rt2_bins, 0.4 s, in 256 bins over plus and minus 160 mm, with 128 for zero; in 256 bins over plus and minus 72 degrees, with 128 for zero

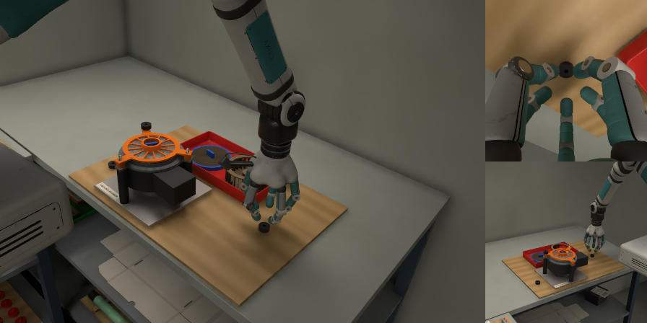R 594 -140 68, 0 0 -100, 97 -26 0, 39, tips 0 -28 147, 27 -9 146, 16 22 146, -16 23 146, -26 -8 146. Base. Camera -59 -485 652, 71 46 -53, 58 -81 7

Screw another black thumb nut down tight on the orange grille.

0 128 128 125 127 128 128 191 128 128 128 128 128 128 128 128 128 128 128 128 128 128 128 128 128 128
